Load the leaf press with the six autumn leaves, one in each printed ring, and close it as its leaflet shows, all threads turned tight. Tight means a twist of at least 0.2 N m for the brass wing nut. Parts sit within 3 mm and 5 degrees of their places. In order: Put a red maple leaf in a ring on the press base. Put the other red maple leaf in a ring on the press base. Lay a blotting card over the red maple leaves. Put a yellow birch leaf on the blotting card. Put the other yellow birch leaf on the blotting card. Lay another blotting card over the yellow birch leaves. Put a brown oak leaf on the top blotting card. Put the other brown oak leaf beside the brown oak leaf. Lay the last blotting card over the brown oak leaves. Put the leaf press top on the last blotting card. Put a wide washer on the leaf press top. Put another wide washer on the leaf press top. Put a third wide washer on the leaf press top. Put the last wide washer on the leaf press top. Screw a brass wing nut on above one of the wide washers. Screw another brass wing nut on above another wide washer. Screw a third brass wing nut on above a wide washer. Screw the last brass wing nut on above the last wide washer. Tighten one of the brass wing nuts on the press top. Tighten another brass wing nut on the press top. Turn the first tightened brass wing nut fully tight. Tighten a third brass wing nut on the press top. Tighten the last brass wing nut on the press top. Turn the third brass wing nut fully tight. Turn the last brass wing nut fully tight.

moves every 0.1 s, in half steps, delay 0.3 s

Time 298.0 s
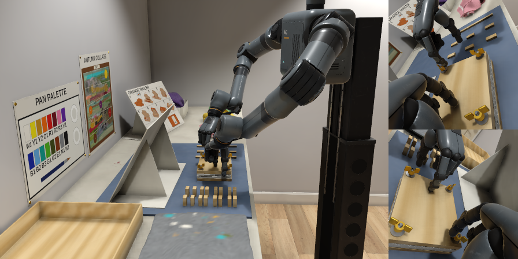C515 R517619621500600500443500418047t517502623i527587625m506544575r487541566e566528710 L523623576499600505541505409048t516498623i527411625m506456575r487459566e569533484

R467502517i500506500
R475502526
R486502533
R497504534
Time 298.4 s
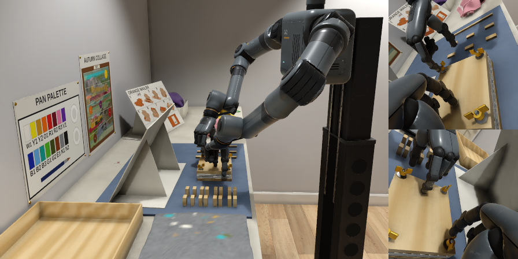C515 R513619620500600500443500418048t517502623i527589625m506544575r487541566e563528709 L523623576499600505541505409048t516498623i528410625m506456575r487459566e569533484

R506504529i500497500 Li501492500
R515504524i499495500
R521504516i499492501
R525504505i499491501
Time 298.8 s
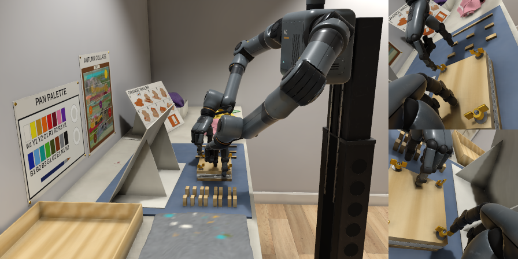C515 R511619625500600500443500418052t517502623i528597624m506544575r487541566e565525711 L523623576499600505541505409048t516498623i528410625m506456575r487459566e569533484

R526506494i499490501
R521506482i499491501 Li501491499
R516506473i499491501
R512506468i499491501e485512489
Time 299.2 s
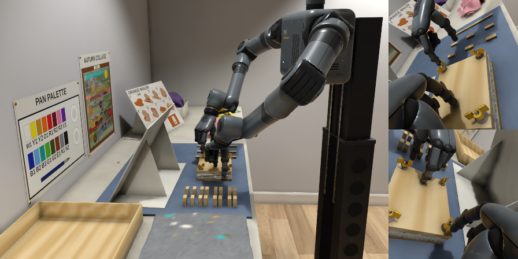C515 R515619627499600500442500418050t517502623i528595624m506544575r487541566e568524713 L523623576499600506541506409048t516498623i527410625m506456575r487459566e569532483

R508508467
R501510467
R492510472i500502500 L502528493i501492499
R487508482i501508500
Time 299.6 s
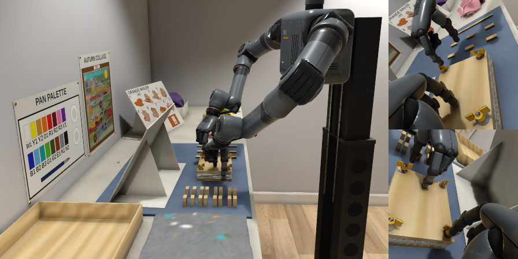C515 R515619624498600501440499420046t517502623i527586625m506544575r487541566e568528711 L523623577499600505540505409048t516498623i528409625m506456575r487459566e569532484

R482508494i501514500
R478508508i502519500 Li500497499
R477508519i502524500 Li500499500
R479508528i502527499 Li500502500
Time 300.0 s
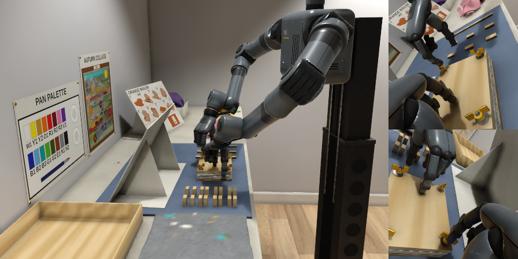C515 R513619621499600500441499419040t517502623i526574625m506544575r487541566e565528710 L523623576499600505541505409051t516498623i528405625m506456575r487459566e569533484

R483508536i503527498 Li499505501
R492508533i502526496 L498522501i499507501
R501508526i502521496 L500522500i499510502
R506506513 Li499511502
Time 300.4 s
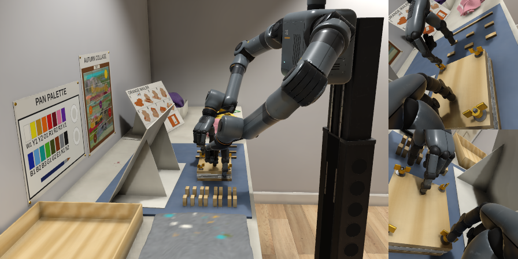C515 R513619623500600499444499417044t517502623i527583625m506544575r487541566e564524711 L523623576498600505542505409053t516498623i528400623m506456575r487459566e569533484

R513504500i501510498 Li499511502
R517502486i500505499 Li499511502
R516502476i500501500 Li499511501
R508502469i500499500 Li499511501
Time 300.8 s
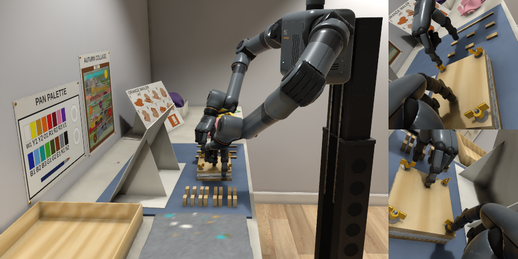C515 R515620628500600500444500417054t517502623i529601623m506544575r487541566e568524713 L523623577499600505541505409051t516498623i528404624m506456575r487459566e569533484

R498502467i500499500 Li499512501
R487502469i500499500 L504526489i499512501
R478500474i500499500 Li499513501
R473500486i500498500
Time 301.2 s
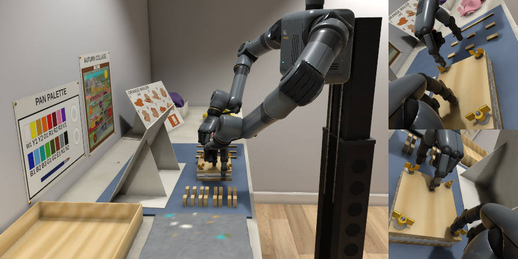C515 R518620625500600500443500418052t517502623i528597624m506544575r487541566e569527712 L522623577499600505541505409050t516498623i528406624m506456575r487459566e569533484

R469502500i500498500 Li498514501
R471502512 Li498515501
R474502519i500498501 Li498516501
R482502526i500497501
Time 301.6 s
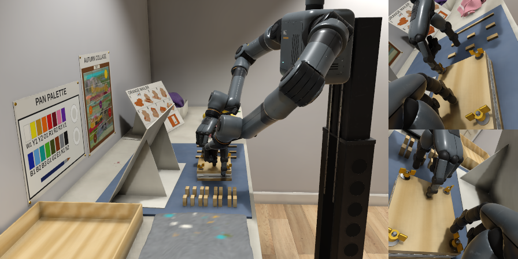C515 R515620619500600500443500418050t517502623i528594624m506544575r487541566e565529709 L522623577499600505541505409050t516498623i528406624m506456575r487459566e569534484

R493502529 Li498517501
R505502530i499496500 Li498518501
R514502525i499494500
R521504519 Li498519501
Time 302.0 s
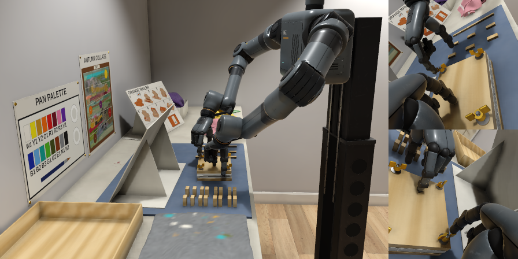C515 R510620622500600500443500418050t517502623i528594625m506544575r487541566e563527709 L522623577499600505541505409050t516498623i528406624m506456575r487459566e569534484

R528504508i499492501 Li498519501
R531504497i499492501 Li498519501
R527502485 Li498519501
R518502474
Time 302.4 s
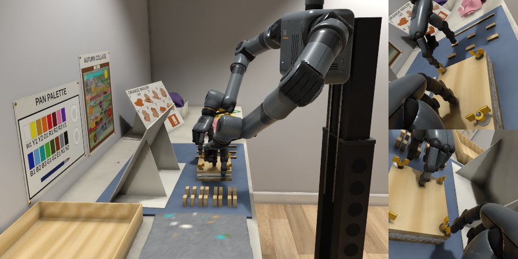C515 R513620628500600500443500418050t517502623i528593624m506544575r487541566e567525712 L522623578499600506541506409049t516498623i528408625m506456575r487459566e569534484

R507502471i500501500
R495500470i500504500 Li498519500
R485500473i500504500
R477502483i500503500
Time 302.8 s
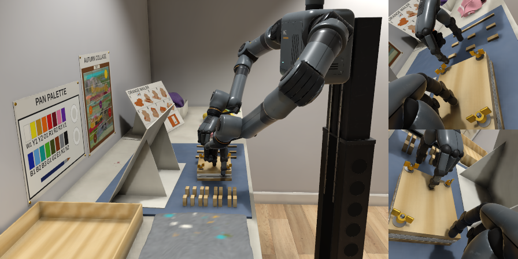C515 R518620625500600500443500418046t517502623i527585625m506544575r487541566e569527712 L522623578498600505541506409049t516498623i528408625m506456575r487459566e569534484

R474502491e477498488 Li498520500
R472500501
R474500509 Li498520499
R480502520
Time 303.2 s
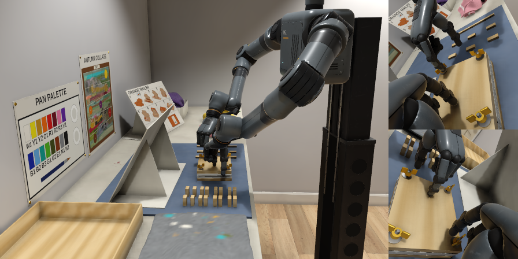C515 R515620620500600500443500418048t517502623i527590625m506544575r487541566e565529709 L522623578498600506541506409049t516498623i528409625m506456575r487459566e569534484

R485502526
R493502529
R503502529i500497500
R515502524i499495500 Li498521499
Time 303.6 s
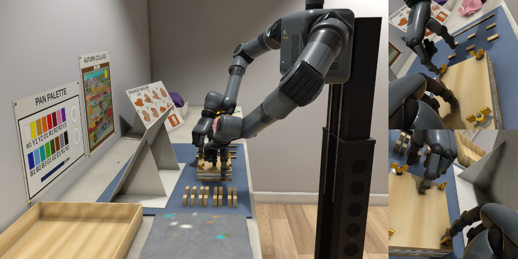C515 R511620621500600500443500418049t517502623i528591625m506544575r487541566e563527709 L522623578498600506541506409049t516498623i528409625m506456575r487459566e569534484

R523502517i499493500
R528502505i499492500
R532504494i499493501 Li498520500
R526502481i499495501
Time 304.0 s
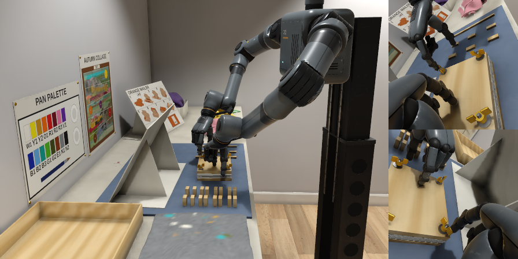C515 R512620627500600500443500418051t517502623i528595624m506544575r487541566e566525712 L522623578499600506541506409049t516498623i528409625m506456575r487459566e569534484

R516500473i500498501
R502500472i500501500
R492502470i500503500
R484502475i500504499
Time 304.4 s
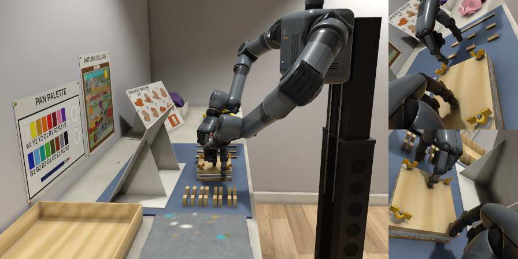C515 R518620626500600500443500418046t517502623i527586625m506544575r487541566e569527712 L522623578499600505541505409048t516498623i528410625m506456575r487459566e569534484

R477500483i500503500
R475500495
R474500504
R483500504
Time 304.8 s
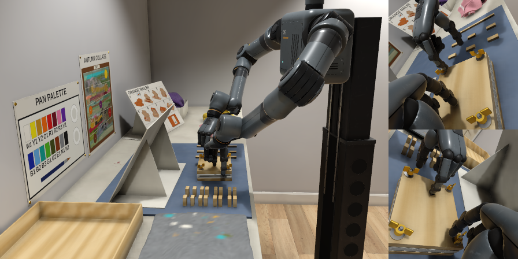C515 R516620620500600500443500418048t517502623i527589625m506544575r487541566e566530710 L522623578499600505541506409049t516498623i528410625m506456575r487459566e569534484

hold
hold
R498482501
R498466501
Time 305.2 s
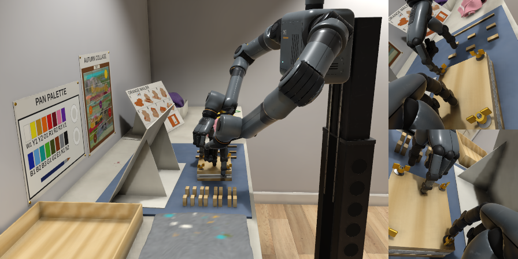C515 R512620621500600500443500418049t517502623i528591625m506544575r487541566e564529709 L522623578499600505541506409049t516498623i528409625m506456575r487459566e569534484

R488468505
R480482507
R483492504 Li498520500
hold
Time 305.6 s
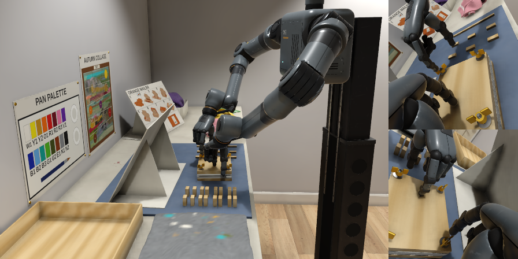C515 R512616621500600500443500418049t517502623i528590625m506544575r487541566e564525710 L522623578499600505541506409049t516498623i528410625m506456575r487459566e569534484

hold
hold
hold
hold
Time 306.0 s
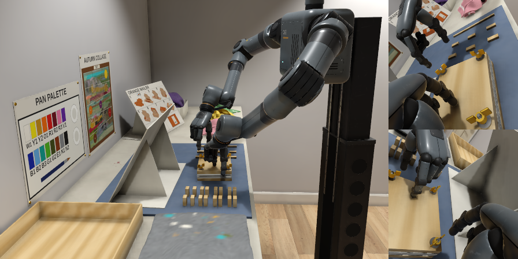C515 R509614622500600500443500418048t517502623i528590625m506544575r487541566e563523710 L522623578499600506541506409048t516498623i528410625m506456575r487459566e569534484

R497502497
R496502495
hold
hold
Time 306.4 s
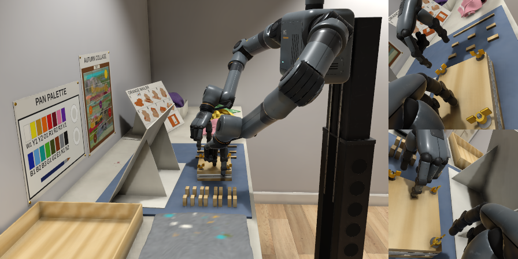C515 R510614622500600500443500418048t517502623i528590625m506544575r487541566e563523710 L522623578499600505541506409048t516498623i528410625m506456575r487459566e569534484

hold
R503512519
R506522535 Li498519500
R505530527
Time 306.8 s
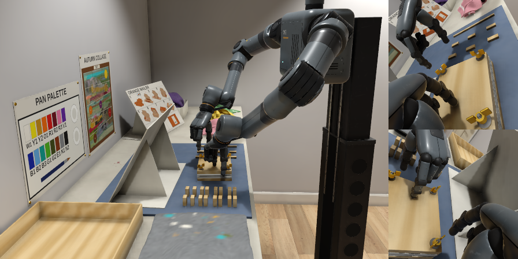C515 R509614622500600500443500418048t517502623i528590625m506544575r487541566e562524710 L522623578499600506541506409048t516498623i528410625m506456575r487459566e569534484

R502530512
R511520504
R520506502
R525500495
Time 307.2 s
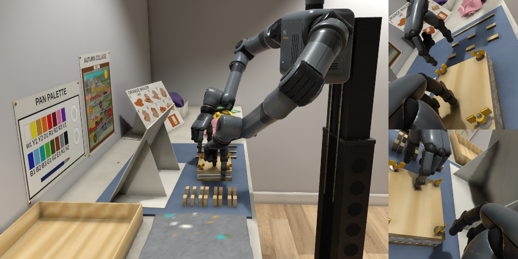C515 R510618627500600500443500418048t517502623i528590625m506544575r487541566e565524712 L522623578499600505541506409049t516498623i528410625m506456575r487459566e569534484

R522502489
R516502479
R510502468
R498500467e485512489
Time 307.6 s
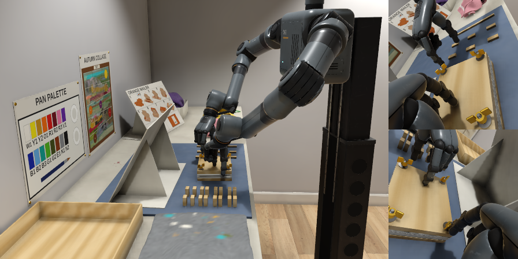C515 R514620627500600500443500418048t517502623i528590625m506544575r487541566e568525712 L522623578499600506541506409049t516498623i528410625m506456575r487459566e569534484

R487500469i500503499
R476500475
R471500485i501507499 Li498518499
R468500496i501509499
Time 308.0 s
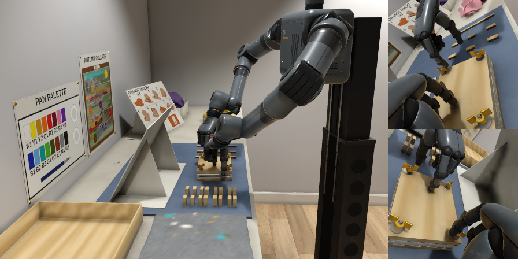C515 R516620622500600500442500418047t517502623i527587626m506544575r487541566e567529710 L522623578498600505541506409048t516498623i527410625m506456575r487459566e569534484

R467500507
R472500519i500506499
R481500527i500502500
R493502529
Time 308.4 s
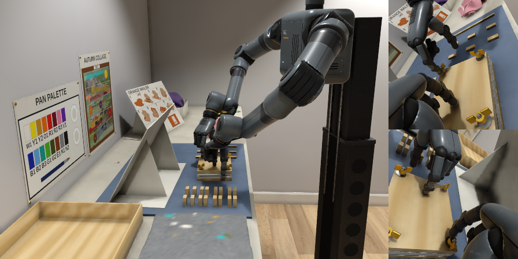C515 R512620620500600500443500418049t517502623i528591625m506544575r487541566e563529709 L522623578498600505541506409049t516498623i528409625m506456575r487459566e569534484

R506502529i500497501 Li498519500
R518502521i499494501
R524502513i499493501
R527502501i499491501
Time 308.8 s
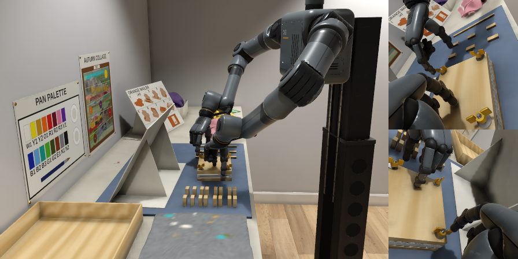C515 R509620625500600500443500418052t517502623i528598624m506544575r487541566e564525710 L522623578499600506541506409049t516498623i528409625m506456575r487459566e569534484

R526504491i499491501
R523502481i499492501
R515500471
R504500468i500498501
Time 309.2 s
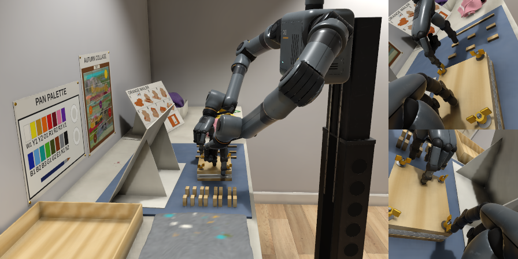C515 R514620628500600500442500418049t517502623i528593624m506544575r487541566e568526712 L522623578499600506541506409049t516498623i528410625m506456575r487459566e569534484

R493500467i500501500
R481502472i500504500
R475502480i500506500
R469500492i501508500
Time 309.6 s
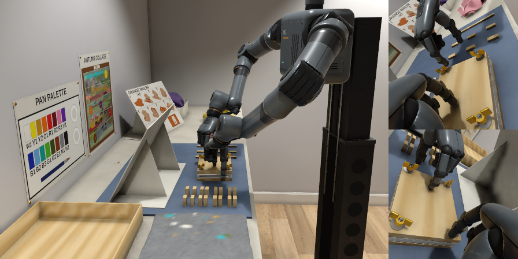C515 R517620623500600500442500418045t517502623i527584626m506544575r487541566e568529711 L522623578499600505541505409048t516498623i528410625m506456575r487459566e569534484

R466500500i501510499
R466500513i501510499
R474502525
R488502532 Li498519501
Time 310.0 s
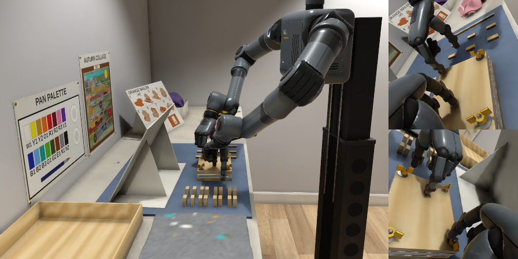C515 R513620620500600500443500418046t517502623i527585626m506544575r487541566e564530709 L522623578498600505541505409049t516498623i528409625m506456575r487459566e569534484

R500502531i500499500
R511502525i500496500
R518502518i499494500 Li498519500
R523502509i499492501
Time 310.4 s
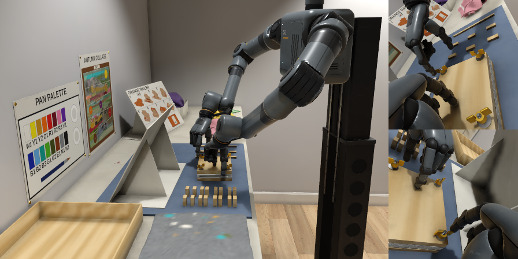C515 R509620624500600500443500418052t517502623i528598624m506544575r487541566e564526710 L522623578499600506541506409049t516498623i528409625m506456575r487459566e569534484

R526500496i499489501
R520500493i499488501
Ri499487501 Li498518499
Ri499487501
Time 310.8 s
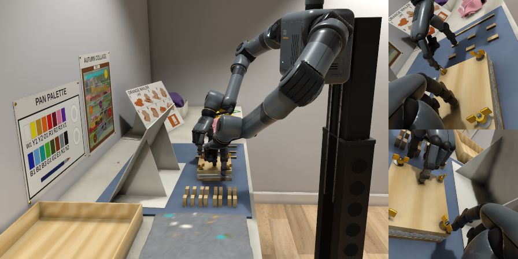C515 R512621627500600500442500418052t517502623i528599623m506544575r487541566e567526712 L522623578499600506541506409048t516498623i528410626m506456575r487459566e569533484

Ri499487502
R510500497i499486502 Li498517499
R504486499
R504470499i499486501
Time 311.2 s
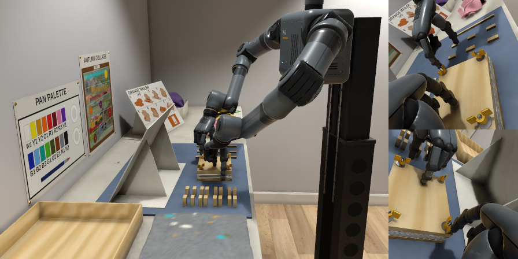C515 R513620627499600500441500419051t517502623i528595624m506544575r487541566e568527712 L522623578499600506541506409048t516498623i527411625m506456575r487459566e569533484

R523458491i499489500 Li498517500
R544456481i500498500e515474514 Li498516500
R569474473i501507499e526494512
R579494467i501509499
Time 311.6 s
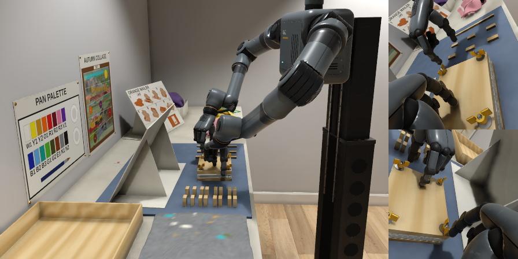C515 R513617627500600500442500419045t517502623i527585626m506544575r487541566e568524713 L522623578499600506541506409048t516498623i527410625m506456575r487459566e569533484

R569510470
R548518480i500504500
R523514491
R506506495
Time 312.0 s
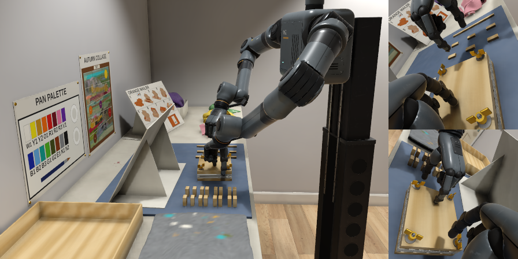C515 R527611622500600500443500418047t517502623i527587625m506544575r487541566e573523715 L522623578499600505541506409049t516498623i528410625m506456575r487459566e569534484

hold
Li498517501
hold
hold
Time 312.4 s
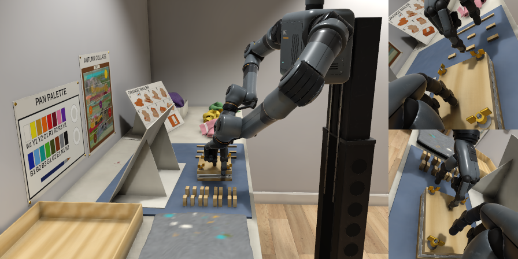C515 R534613620500600500443500418049t517502623i528591625m506544575r487541566e577527715 L522623578499600505541505409049t516498623i528410625m506456575r487459566e569534484

hold
R496500501
hold
hold
Li498517500
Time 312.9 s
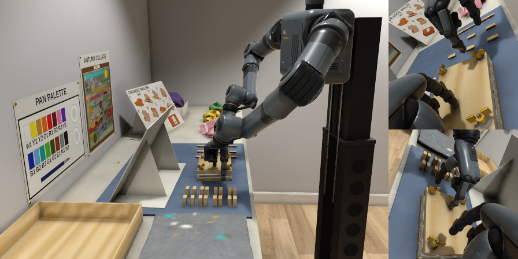C515 R534614620500600500443500418049t517502623i528591625m506544575r487541566e577527715 L522623578499600506541506409049t516498623i528409625m506456575r487459566e569533484

hold
R503508495
R512520490500498500500 Li498517499
R514528488
R506528492
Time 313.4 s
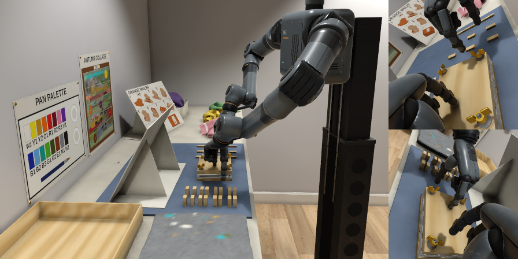C515 R534613620500600500443500418049t517502623i528591625m506544575r487541566e577526715 L522623578499600506541506409049t516498623i528410625m506456575r487459566e569533484

R497522503
R488510510
R484504519
R488500523
